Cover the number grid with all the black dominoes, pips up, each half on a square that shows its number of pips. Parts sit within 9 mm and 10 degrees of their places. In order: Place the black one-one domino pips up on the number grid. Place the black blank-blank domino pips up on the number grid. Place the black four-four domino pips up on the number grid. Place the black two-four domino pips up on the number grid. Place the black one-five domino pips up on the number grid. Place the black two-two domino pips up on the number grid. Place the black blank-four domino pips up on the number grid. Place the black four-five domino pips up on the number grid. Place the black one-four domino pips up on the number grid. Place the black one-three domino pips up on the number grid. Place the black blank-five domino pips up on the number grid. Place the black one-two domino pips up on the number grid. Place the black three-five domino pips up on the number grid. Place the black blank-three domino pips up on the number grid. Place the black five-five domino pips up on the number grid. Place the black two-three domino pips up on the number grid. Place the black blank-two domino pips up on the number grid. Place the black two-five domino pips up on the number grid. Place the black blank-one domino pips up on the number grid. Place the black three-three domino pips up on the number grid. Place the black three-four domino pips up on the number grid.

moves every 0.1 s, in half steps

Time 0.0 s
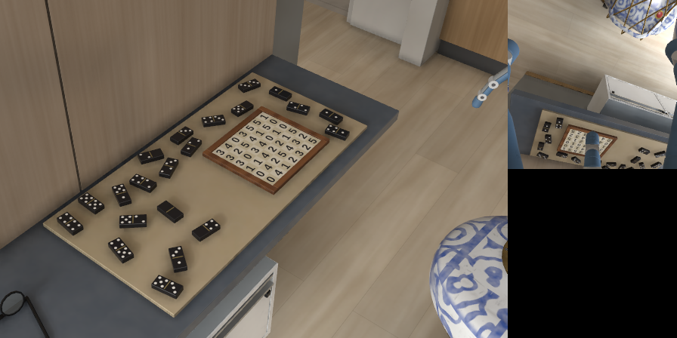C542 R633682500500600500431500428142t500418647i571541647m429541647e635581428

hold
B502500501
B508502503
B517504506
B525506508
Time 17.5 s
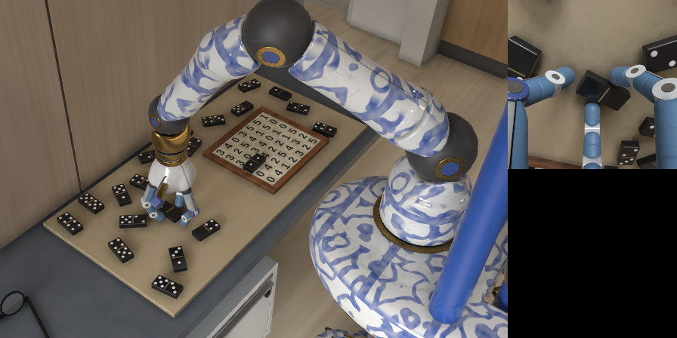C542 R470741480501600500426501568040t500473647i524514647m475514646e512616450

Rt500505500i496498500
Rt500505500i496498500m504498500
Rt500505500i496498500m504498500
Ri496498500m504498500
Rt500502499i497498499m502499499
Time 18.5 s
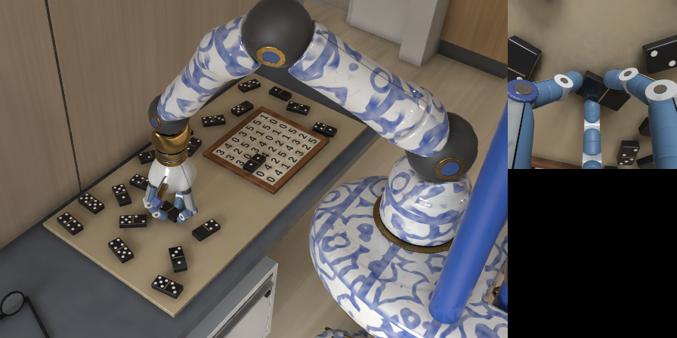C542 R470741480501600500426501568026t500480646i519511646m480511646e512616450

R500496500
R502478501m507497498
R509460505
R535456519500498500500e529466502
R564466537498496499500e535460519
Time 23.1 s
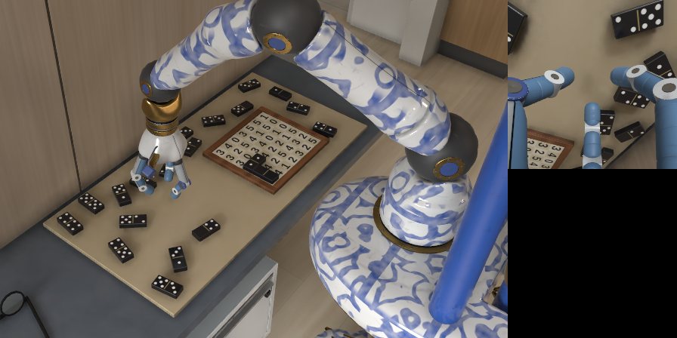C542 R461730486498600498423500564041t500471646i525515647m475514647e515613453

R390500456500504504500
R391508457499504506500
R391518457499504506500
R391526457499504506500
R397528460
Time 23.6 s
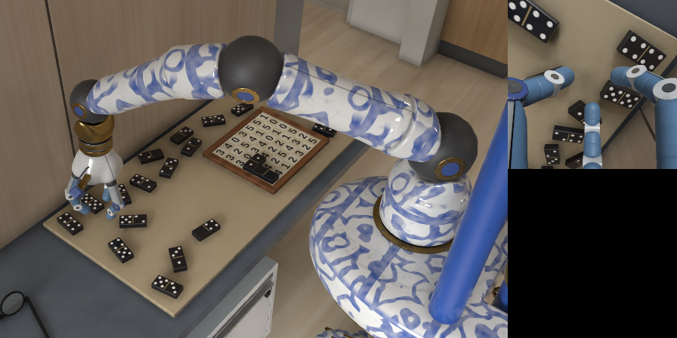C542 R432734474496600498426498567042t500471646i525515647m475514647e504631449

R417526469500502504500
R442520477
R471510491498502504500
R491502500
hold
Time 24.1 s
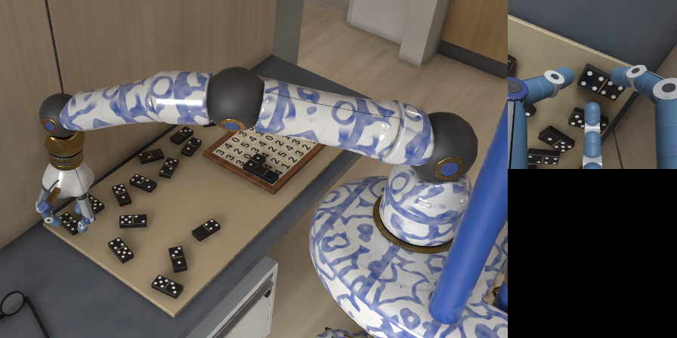C542 R422737469494600498427497568042t500471646i525515647m475514647e499646451

hold
R499512502
R497524501499500502500
R497522501
R500514500
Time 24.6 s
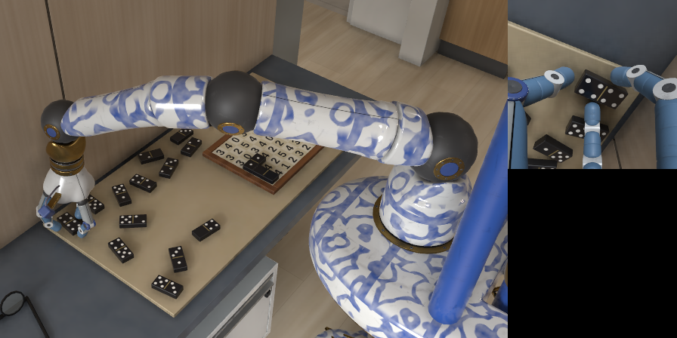C542 R421741469493600497427497568042t500471646i525515647m475514647e498648451

hold
hold
hold
Rt500505500i496497500m505497500
hold
Ri496497500
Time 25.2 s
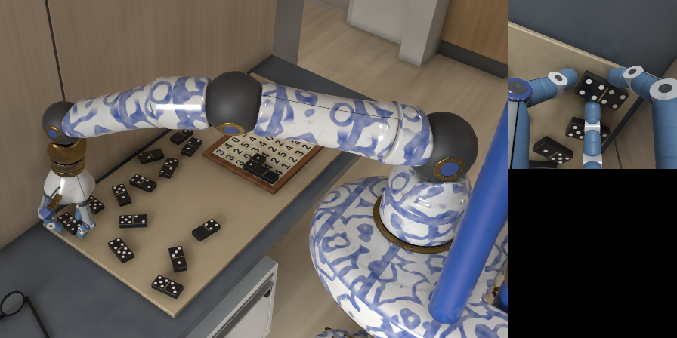C542 R421742470493600497427497568034t500475646i522513647m478512647e498648451

Rt500505500i495497500m505497500
Rt500501500i498499499m503499499
Rt500504498i494497497m507496497
Rt500503498i494497497
Rt500504499i493497498m507496497
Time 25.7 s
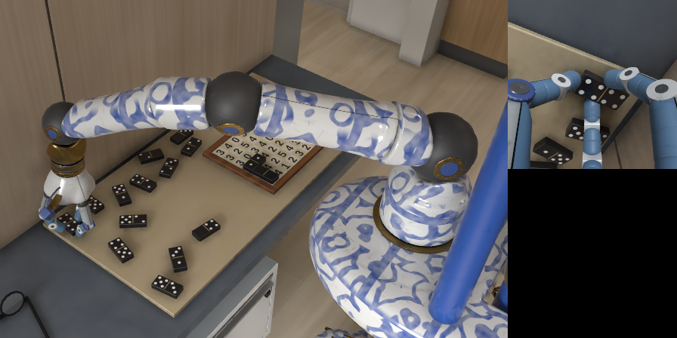C542 R421742469493600497427497568028t500479645i519510646m481511646e498648451

hold
hold
hold
hold
R502486501
R504462502e506476489
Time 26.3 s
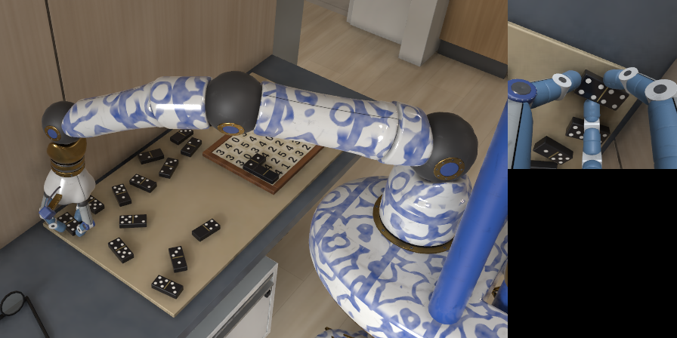C542 R421741470493600497427497568027t500479646i519510646m481510646e498648451

R521450511
R551454523497500501500
R579468538495498502500
R603484549493496501500
R615494553491496500500
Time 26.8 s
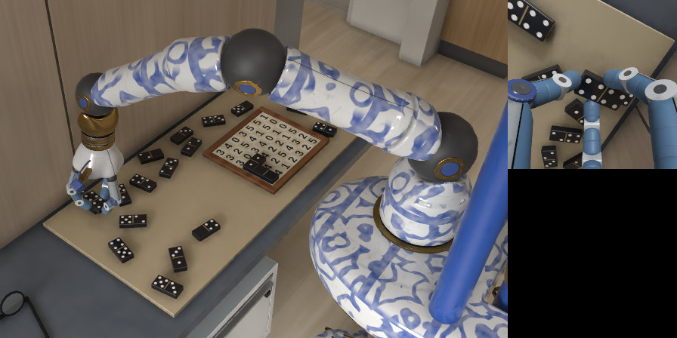C542 R437731477492599494426498567027t500479646i519510646m481510646e506627451

R617498552491496500500
R618500555494496499500
R618500555494496499500m507498498
R618500555491496500500e544456549
R618500555491498500500
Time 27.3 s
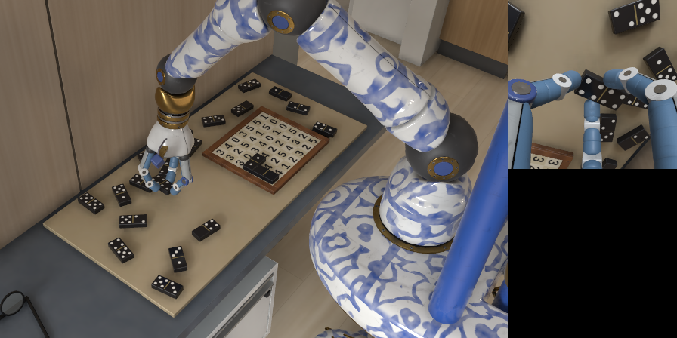C542 R469731491490599486424502564027t500479646i519510646m481511646e518610464

R616500554492498498500
R618500555492496498500
R618502555491496500500
R616504554491496500500
R615504556492496498500
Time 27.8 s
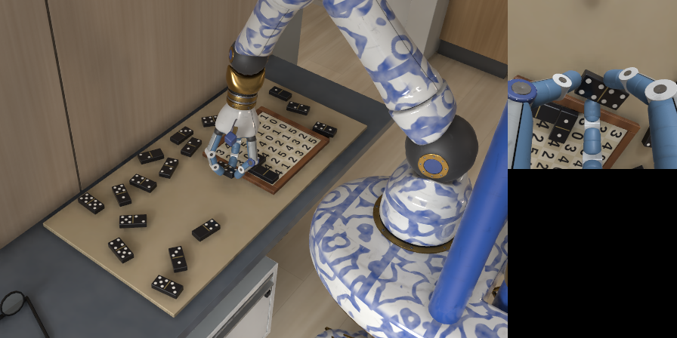C542 R500731505490597478422506562027t500479646i519510646m481511647e532603479

R616506554494496499500
R600504545494496499500e531502544
R575502534494498499500e520504531
R545502522
R519502510
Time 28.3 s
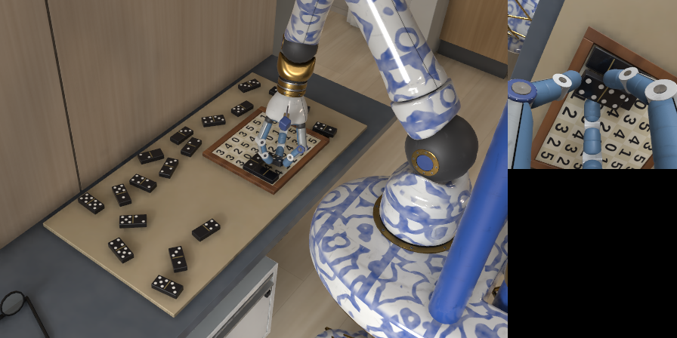C542 R523732515490596473420509560027t500479646i519510646m481511647e540603490

hold
hold
R500500500
R500506500503498499500
R497516501507498499500
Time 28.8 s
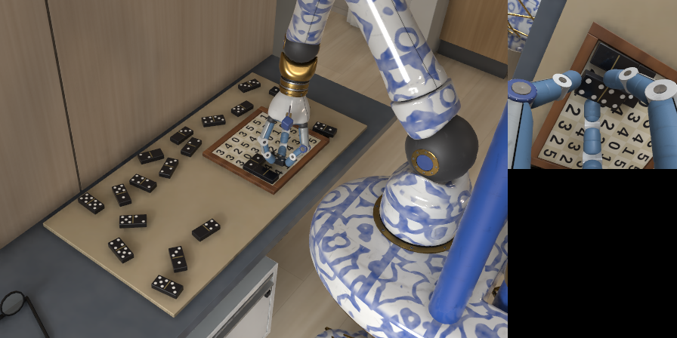C542 R524733516491596474420509559027t500479646i519510646m481511647e539603490

R496520500
R497518501504500500500
R497512501
R496508498
R496506498
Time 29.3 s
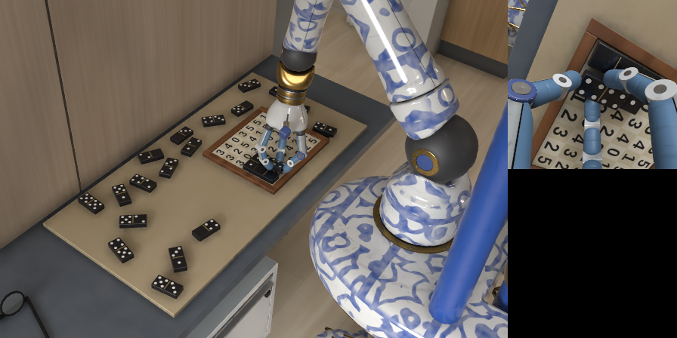C542 R523737516491597477420507559027t500479646i519510646m481511647e538605491

hold
hold
R500502500i495498498m505499498
Rt500501499i498499499m502499499
Rt500499500i501500500m499500500
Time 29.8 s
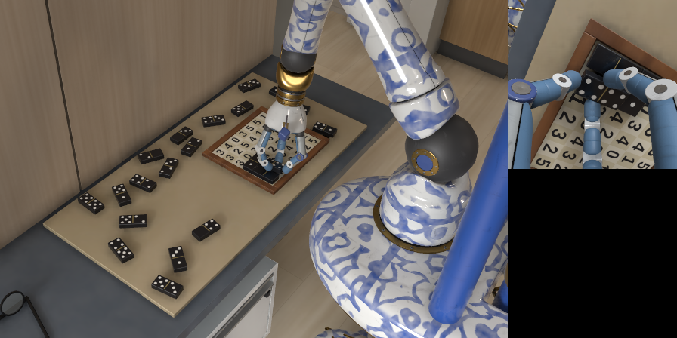C542 R523738515491597477420507559028t500479646i519510646m481511647e538605492

Rt500498500i501501500m499501500
R500500500t500498500i502501500m498501500
R500496500t500497500i503502500m498502500
R498480499t500495500i505504500m496503499
R490466497m496503500
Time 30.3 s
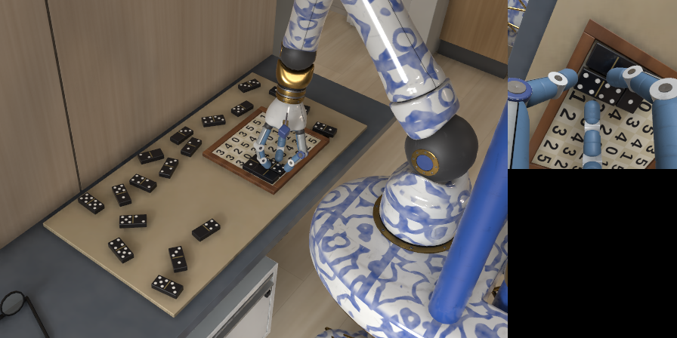C542 R522735515491597477420507559037t500474646i523513646m477513646e538604491

R462464491503498499500t500496500m497502500
R428472486506496497500
R401484478509492496500
R383492473512492495500
R377498472514492496500
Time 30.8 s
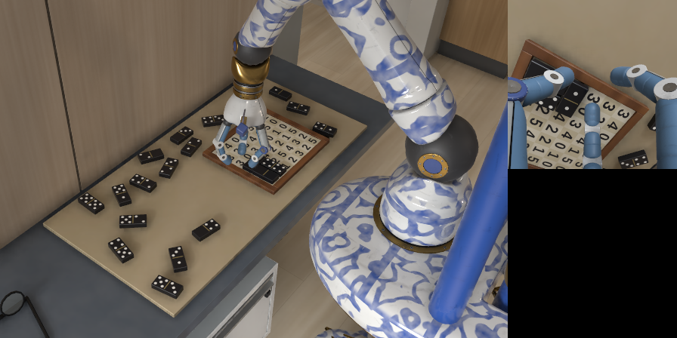C542 R499730511496599484417505555042t500471646i525514646m475514647e531604479

R375502471513492498500e440534447
R375508471513492498500
R375516471513492498500
R378524473513492498500
R385530474512494499500
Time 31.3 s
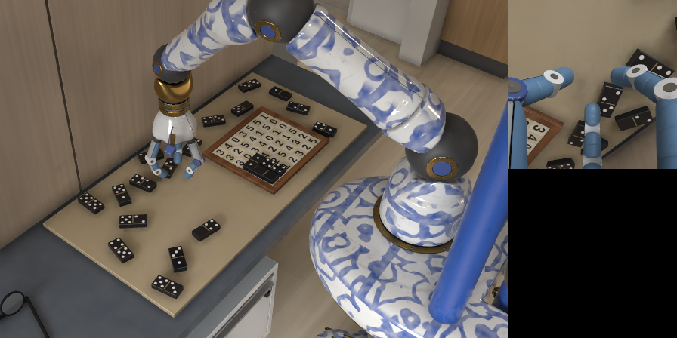C542 R469733504500600494413503550042t500471646i525514646m475514647e514617466

R407526479509494500500
R435518485507496499500
R469510494
R491504500
hold
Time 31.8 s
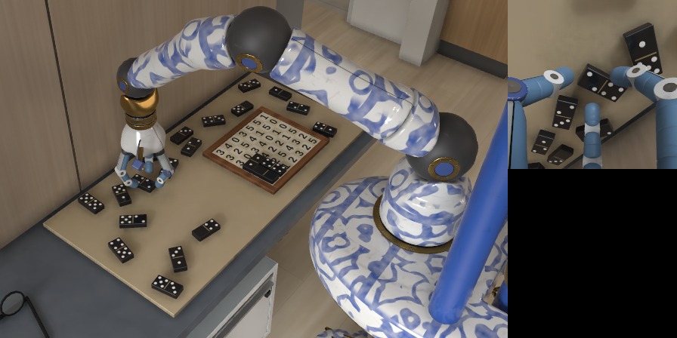C542 R454737501502600500412502548042t500471646i525514646m475514647e507627462

hold
hold
R500510500
R500520500
R500520500
R500512500
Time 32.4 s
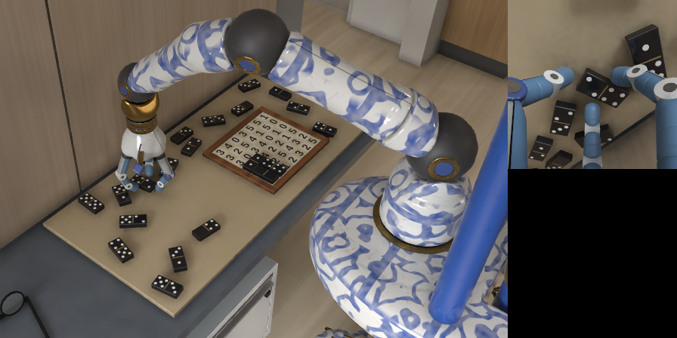C542 R454741501501600500412501548042t500471646i525514646m475514647e506629463

R500506500
hold
hold
hold
Rt500505500i496498500m504498500
Rt500509500i492496500
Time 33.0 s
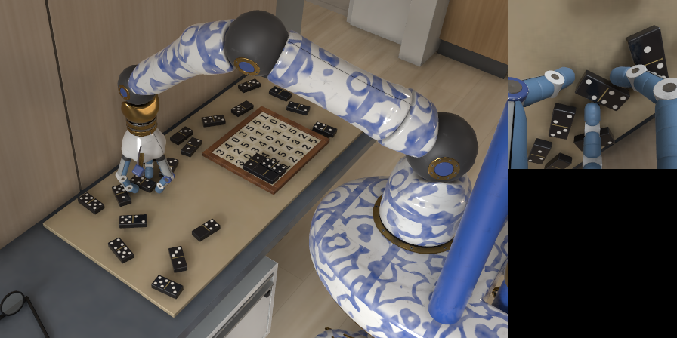C542 R454741501501600500412501548039t500473646i524514646m476514647e506629463

Rt500504501i497498501m504498500
Rt500504500i497498500m504497500
Rt500503500i497498500m504497500
Rt500503499i496498499m503498499
Rt500505498i493496497m506497497
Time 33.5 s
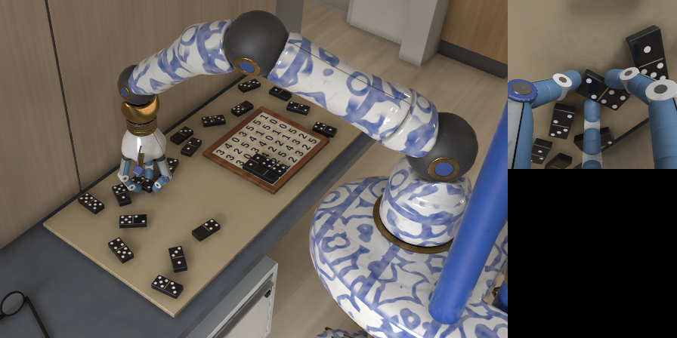C542 R454741501501600500412501548028t500479647i519511647m480511647e506629463

hold
Rt500505498i493496497m506497497
Rm506497498
hold
hold
R502486501
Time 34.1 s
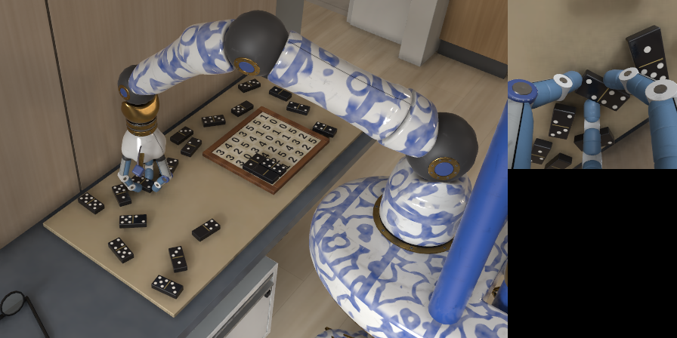C542 R454741501501600500412501548027t500480646i519510646m481511646e506629463

R504462502
R519450506499500502500
R546454516495502502500e528452504
R572470527491506500500e532452517
R589484537491506500500
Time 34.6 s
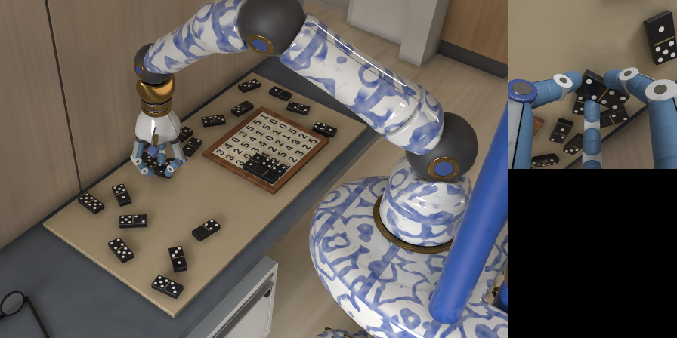C542 R460732503500600497413501548027t500480646i519510646m481511646e512619464

R599494540489506499500
R602498539489508499500
R604500538489508499500
R604500538489506499500
R602502539489506499500
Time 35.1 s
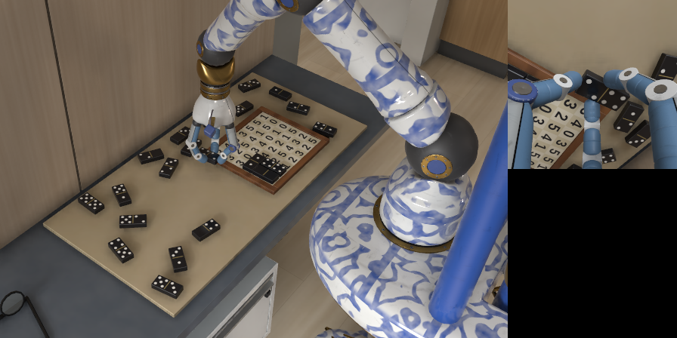C542 R490731514499599487416507554027t500480646i519510646m481511646e523609477

R602502539489508499500
R602504539489508499500e533494543
R600504538489506499500
R587504533491504500500
R566504525494504499500
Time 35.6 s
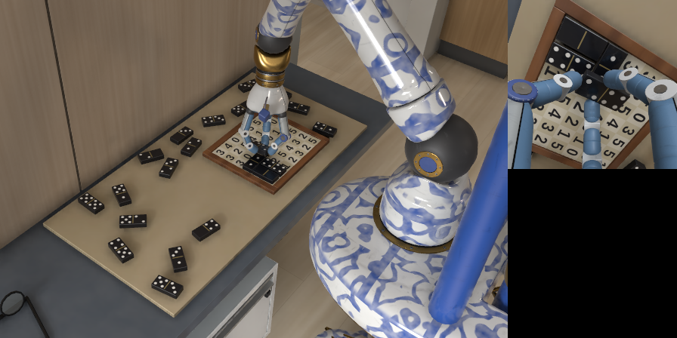C542 R516732524498597478419512558027t500480646i519510646m481511646e533607489

R540502515496504498500
R517500507
hold
hold
hold
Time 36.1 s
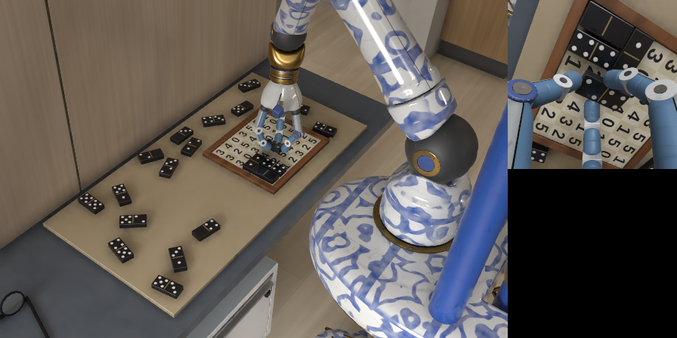C542 R522732526498597476421513559027t500480646i519510646m481511646e535607491

R500510500500498500500
R500520500502496501500
R500520500i493498498
R501514498
R499512497
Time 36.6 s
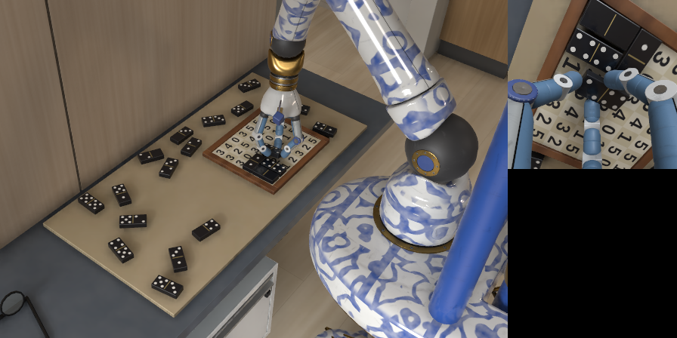C542 R522736526498597477420512558027t500480646i518511646m480511646e534609493

R498510499
hold
R500500500
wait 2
R500500500t500502500i497498499m503499499
Rt500499500i500500501m501500500
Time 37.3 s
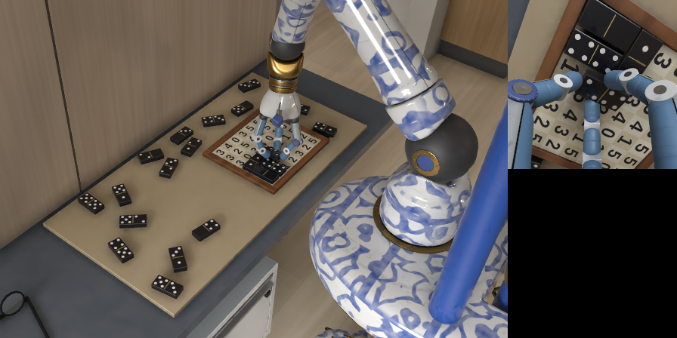C542 R522737525498597477420512558027t500480646i518511646m480511646e534610494

Ri501501500m499500500
Rt500498500i502501500m499501500
Rt500498500m498501500
R500496500t500497500i503502500m498502500
R498480499t500494500i506503500m496503500
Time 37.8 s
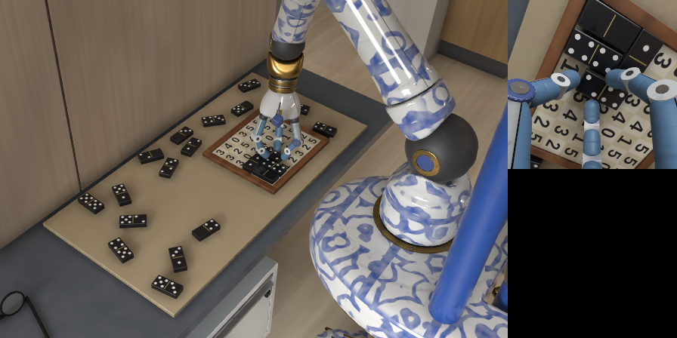C542 R522737525498597477420512558032t500477646i521512647m478512647e534610494

R491468495i505503500
R468468483502506501500t500496500i503501500
R442474473504510500500
R418484462507514499500
R403492456508516498500e460502444
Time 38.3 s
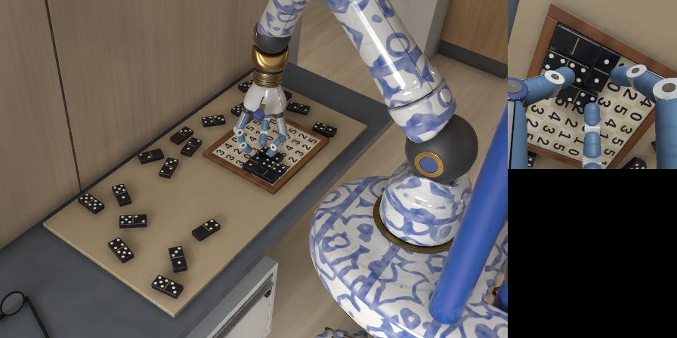C542 R510730520497598480424510564042t500471646i525514647m475514647e532606485

R398498454508518498500e456510442
R396500453508518498500e457514445
R399500452507518499500e459518446
R397498451509516500500
R399500452510516499500
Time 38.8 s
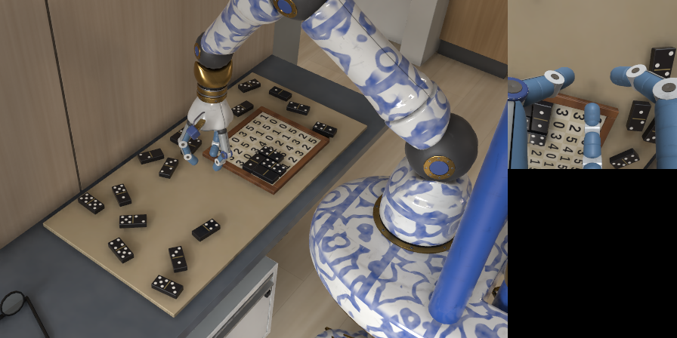C542 R482730508497599488435507576042t500471646i525514647m474514647e520610469

R398500454508518498500
R398508454508518498500
R398518454508518498500
R398526454508518498500
R406528456508516498500
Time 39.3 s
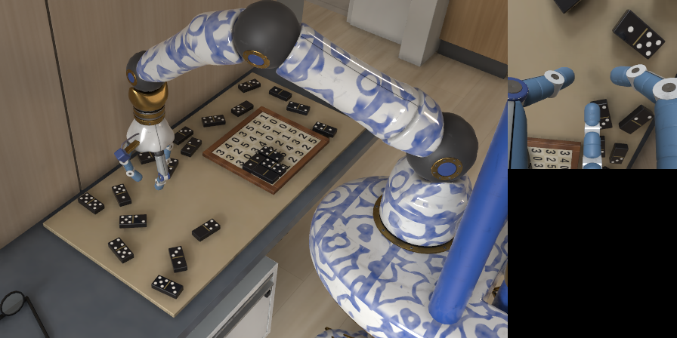C542 R455733495500600497449503586042t500471646i525514647m474514647e508624457

R425524466505512498500
R447518476504508500500
R473510487502504501500
hold
hold
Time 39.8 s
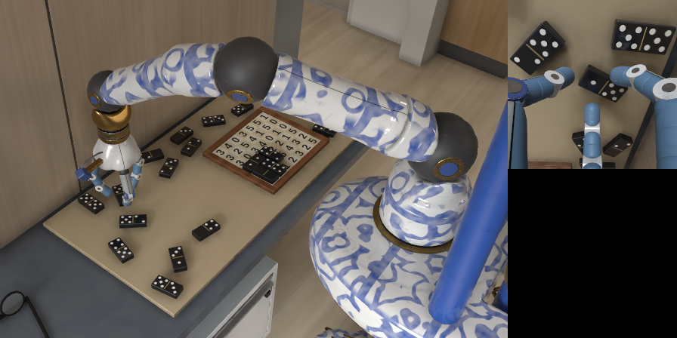C542 R442737490501600500455501589042t500471646i525514647m475514647e502634453

R501500503
hold
R501510503
R501520503500502500500
R499520502
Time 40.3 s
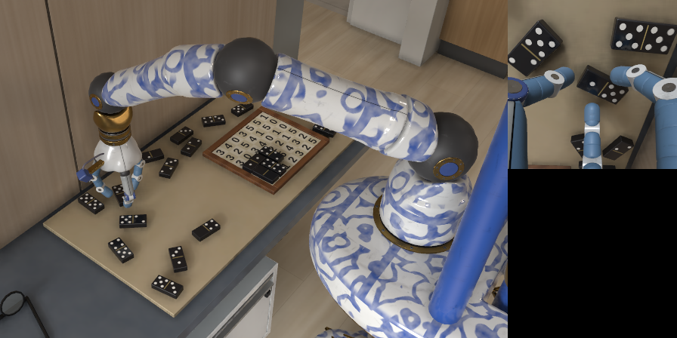C542 R443740490501600500456501590042t500471646i525514647m475514647e502636454

R500514500
hold
hold
hold
Rt500504500i495498500m505497500
hold
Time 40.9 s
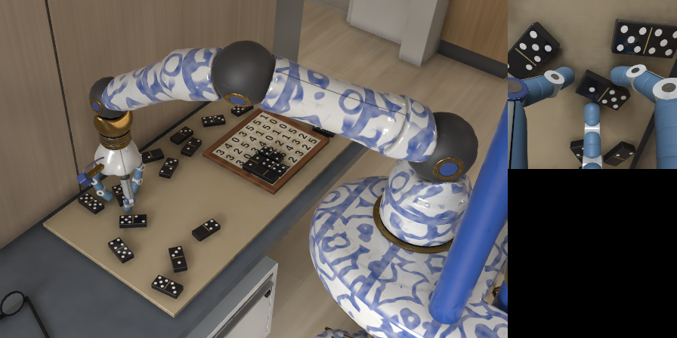C542 R442741490501600500456501590041t500472646i525514647m475514647e502637454

Rt500504500i495497500m505497500
Rt500504501i495497500m505497500
Rt500504501
Rt500501500i498499499m502499499
Rt500502498i495497497m506497497
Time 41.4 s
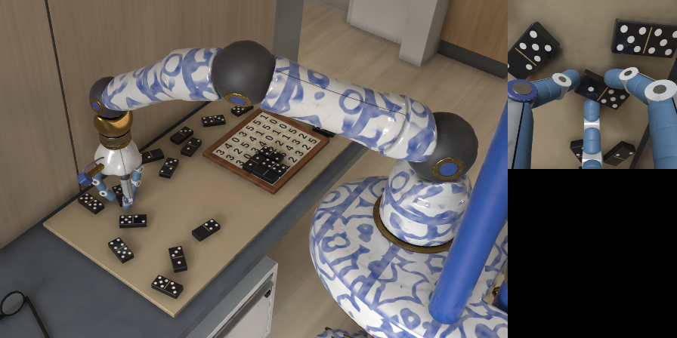C542 R442741490501600500456501590029t500478647i520511647m480511647e502637454

Rt500503498i494497497m507497497
Rt500505498i492496497m508496497
hold
hold
hold
R502488501
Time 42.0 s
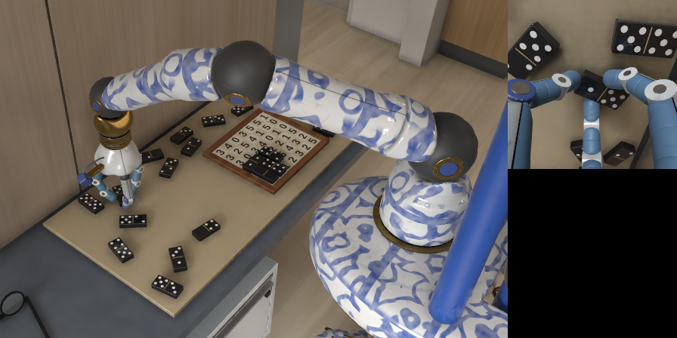C542 R442741490501600500456501590027t500479646i519510646m481510646e502637454

R504468502m508497497e507482492
R519458515500496500500e514466496
R545462534500492500500e520452509
R572474555500488500500e527446521
R593486568500484500500e530448532
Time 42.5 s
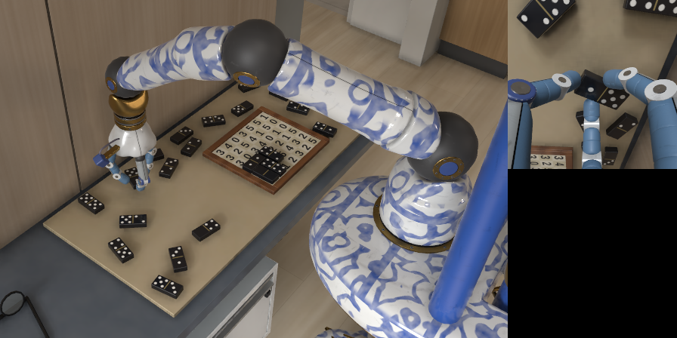C542 R452733497500600500451500587027t500479646i519510646m481510647e506627455

R602494576498482499500
R603498579499482497500
R603500579501482498500
R602500576501484498500
R606498578501484498500
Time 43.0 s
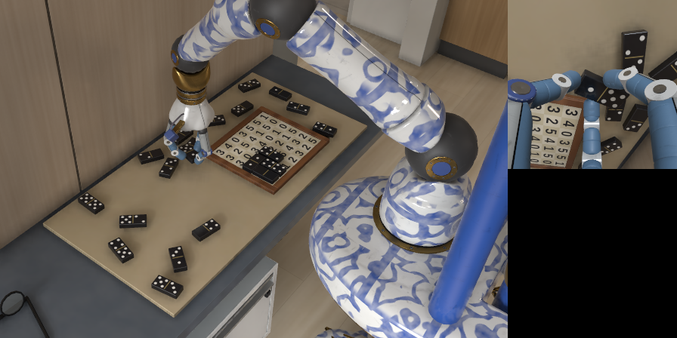C542 R479732518500600500437500578027t500479646i519510646m481510647e515615469

R603500579501482498500
R603500579501482498500e535486558
R604502577500482500500e537490559
R602504576500482500500
R602504576501484498500
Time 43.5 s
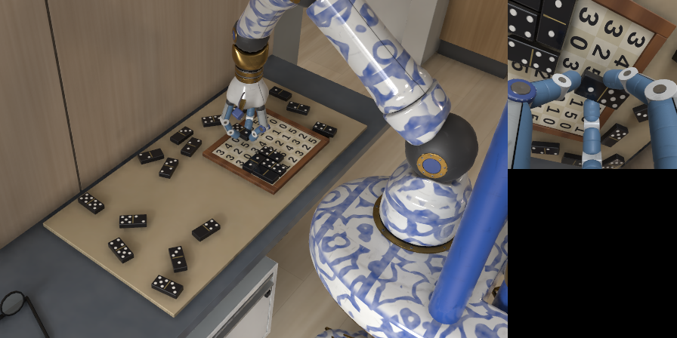C542 R507733538500600500425500566027t500479646i519510646m481510647e526611486

R588504564501486498500
R566502547501488498500
R540500531t500503499i492498497
R517500514
R504500502500500500500
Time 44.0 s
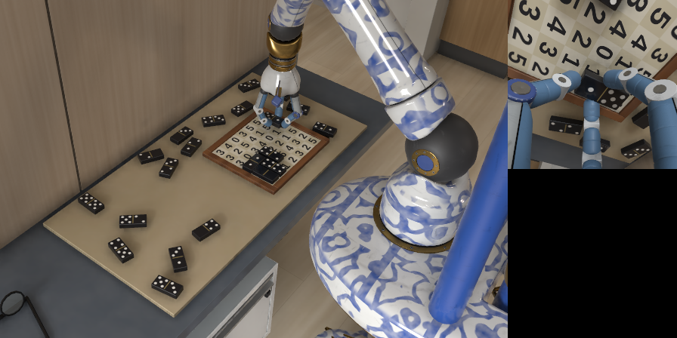C542 R522734550501600500420501560027t500479646i519510646m481510647e534611495

hold
hold
R498512499502500501500
R498522499503500504500
R498522499503502504500
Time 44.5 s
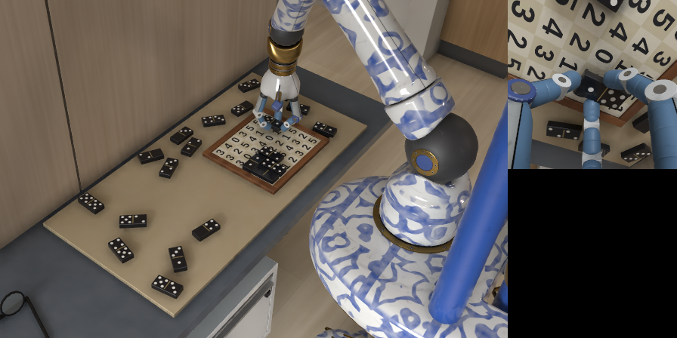C542 R522737550499600501420499560027t500479646i519510646m481510647e534612496

R498516499
R500510500
R502508501
hold
hold
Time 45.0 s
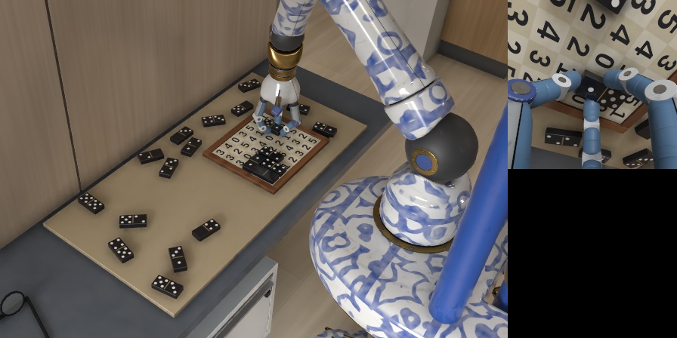C542 R522739550499600501420498560027t500479646i519510646m481510647e533614498

hold
R498500499t500502500i496499499m504499499
Rt500501500i499500500m501500500
R500502500t500499500i501501500m499500500
Rt500498500i501501500m499501500
R500498500t500497500i502501500m498501500
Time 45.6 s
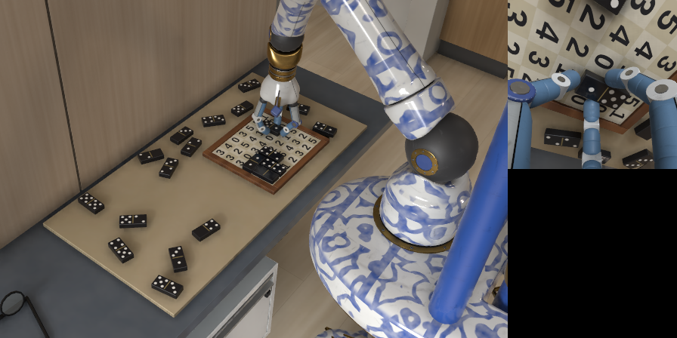C542 R522739549499600501420498560030t500477646i520511647m479511647e533614498

R500494500t500497500i502501500m497502500
R502480501500498500500t500495500i505503500m495503500
R507468508500496500500m496503500
R524468531500490500500t500497500i503502500
R544480558498480499500
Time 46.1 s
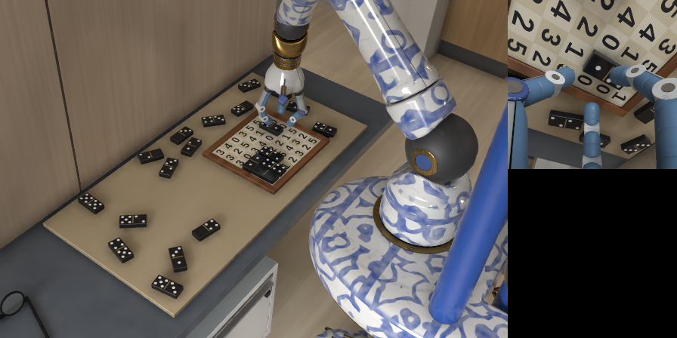C542 R525733554499600501417498555041t500472646i525514647m475514647e536611498

R561500576497472496500t500499500e527526551
R567514586497470496500e528540561
R556520573499476497500
R542520552501482498500
R521512525
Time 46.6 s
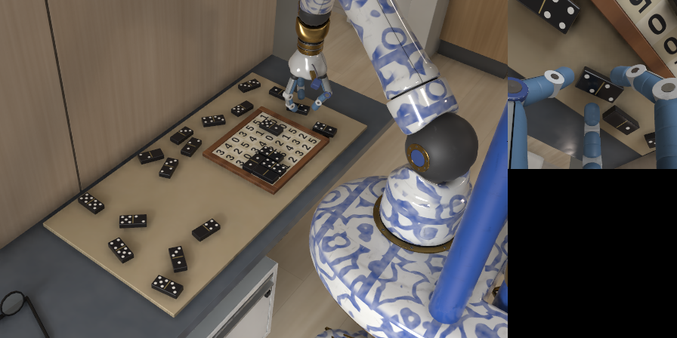C542 R539737571501600499407501537042t500471646i525514647m474514647e544620511

R507504508
R500500500500500500500
hold
hold
R500510500
R500520500
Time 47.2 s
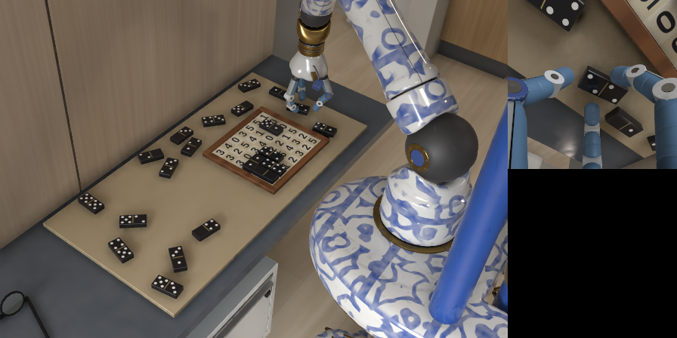C542 R540739572501600499407501536042t500471646i525514647m474514647e544621512

R497520501
R497512501
R500506500
hold
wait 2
Rt500505500i495497500m506497500
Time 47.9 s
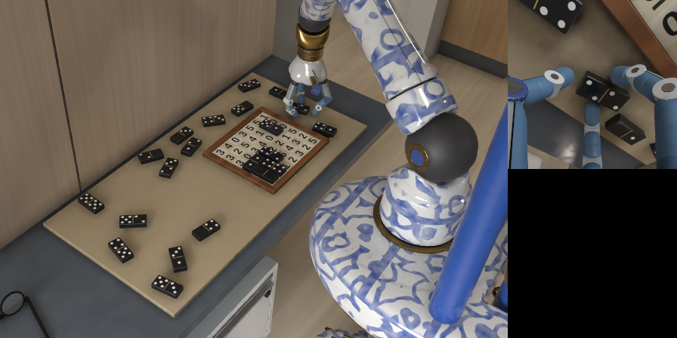C542 R539741572501600500407501536042t500471646i525514647m474514647e544623514

hold
hold
Rt500505500i495497499m505498499
Rt500501500i498499499m503499499
Rt500503498i494497497m506497497
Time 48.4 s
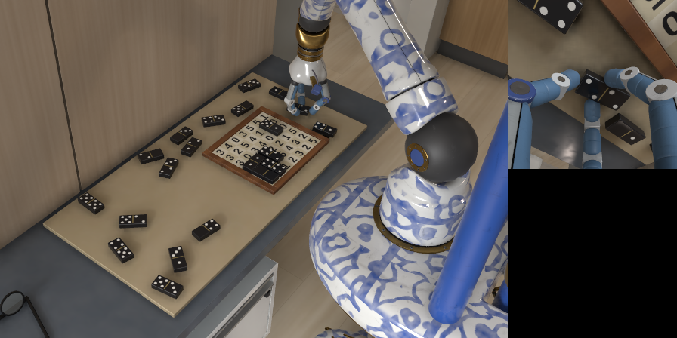C542 R539741572501600500407501536029t500478646i520511647m480511647e544623514

Rt500503498i493497497m507496497
Rt500504498m508496497
Ri493497498
Rt500503500
hold
